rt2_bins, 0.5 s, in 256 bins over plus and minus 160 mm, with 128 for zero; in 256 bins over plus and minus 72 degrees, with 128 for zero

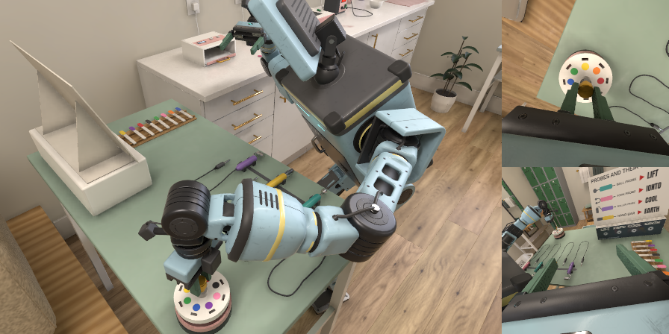R 302 -303 299, 73 62 -29, 64 -77 -5, 110. L 629 379 105, -1 -1 -100, -76 -65 1, 26. Base. Camera 667 742 685, -28 -72 -63, -93 37 0

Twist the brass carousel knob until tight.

0 128 128 128 128 128 128 0 128 128 128 129 127 30 254 128 128 128
